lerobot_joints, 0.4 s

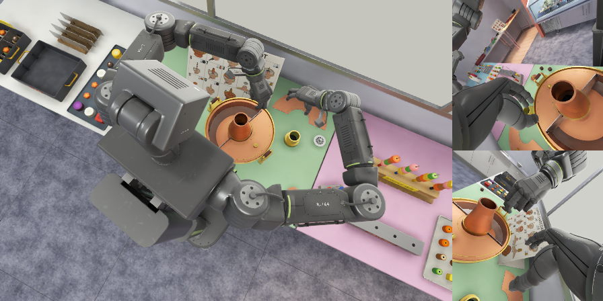R joints 68 54 -76 99 107 -58 -49, 495 -151 333, 1 9 -100, 12 99 9, 70, tips 13 -2 105, 20 80 106, 5 81 105, -8 34 55, -18 33 50. L joints 73 27 -82 103 94 -68 -37, 413 -23 331, 4 10 -99, 33 94 10, 21, tips 13 -23 105, 20 -56 106, 5 -56 105, -9 -34 55, -18 -33 50. Torso joints 903. Base. Camera 11 -202 1228, 21 16 -96, 61 -79 0
{"right_j1.pos": 68.4, "right_j2.pos": 54.2, "right_j3.pos": -75.8, "right_j4.pos": 99.1, "right_j5.pos": 107.4, "right_j6.pos": -57.5, "right_j7.pos": -49.1, "right_grip.pos": 87, "right_thumb_x.pos": 12.5, "right_thumb_y.pos": -2.3, "right_thumb_z.pos": 104.7, "right_index_x.pos": 20.3, "right_index_y.pos": 80.4, "right_index_z.pos": 105.7, "right_middle_x.pos": 5.3, "right_middle_y.pos": 80.6, "right_middle_z.pos": 105.2, "right_ring_x.pos": -7.9, "right_ring_y.pos": 33.7, "right_ring_z.pos": 55.2, "right_little_x.pos": -17.7, "right_little_y.pos": 32.9, "right_little_z.pos": 49.8, "left_j1.pos": 73.3, "left_j2.pos": 26.6, "left_j3.pos": -81.7, "left_j4.pos": 103.5, "left_j5.pos": 93.5, "left_j6.pos": -68.3, "left_j7.pos": -36.8, "left_grip.pos": 26, "left_thumb_x.pos": 12.6, "left_thumb_y.pos": -22.8, "left_thumb_z.pos": 104.6, "left_index_x.pos": 19.9, "left_index_y.pos": -56.3, "left_index_z.pos": 105.6, "left_middle_x.pos": 5.3, "left_middle_y.pos": -56.3, "left_middle_z.pos": 105.5, "left_ring_x.pos": -8.5, "left_ring_y.pos": -34.1, "left_ring_z.pos": 55.1, "left_little_x.pos": -18.2, "left_little_y.pos": -32.7, "left_little_z.pos": 49.9, "t1.pos": 902.9, "forward.pos": 0.0, "left.pos": 0.0, "turn_left.pos": 0.0}

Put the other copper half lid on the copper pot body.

{"right_j1.pos": 68.4, "right_j2.pos": 54.1, "right_j3.pos": -75.8, "right_j4.pos": 98.8, "right_j5.pos": 107.5, "right_j6.pos": -57.6, "right_j7.pos": -49.1, "right_grip.pos": 88, "right_thumb_x.pos": 12.6, "right_thumb_y.pos": -2.1, "right_thumb_z.pos": 104.7, "right_index_x.pos": 20.3, "right_index_y.pos": 80.6, "right_index_z.pos": 105.6, "right_middle_x.pos": 5.2, "right_middle_y.pos": 80.8, "right_middle_z.pos": 105.1, "right_ring_x.pos": -8.0, "right_ring_y.pos": 34.1, "right_ring_z.pos": 55.4, "right_little_x.pos": -17.5, "right_little_y.pos": 33.0, "right_little_z.pos": 49.8, "left_j1.pos": 73.2, "left_j2.pos": 26.6, "left_j3.pos": -81.7, "left_j4.pos": 103.2, "left_j5.pos": 93.6, "left_j6.pos": -68.3, "left_j7.pos": -37.0, "left_grip.pos": 26, "left_thumb_x.pos": 12.7, "left_thumb_y.pos": -22.2, "left_thumb_z.pos": 104.6, "left_index_x.pos": 20.4, "left_index_y.pos": -56.3, "left_index_z.pos": 105.6, "left_middle_x.pos": 5.3, "left_middle_y.pos": -56.3, "left_middle_z.pos": 105.4, "left_ring_x.pos": -8.5, "left_ring_y.pos": -34.1, "left_ring_z.pos": 54.5, "left_little_x.pos": -18.0, "left_little_y.pos": -32.7, "left_little_z.pos": 49.9, "t1.pos": 902.9, "forward.pos": 18.0, "left.pos": -20.1, "turn_left.pos": 9.0}
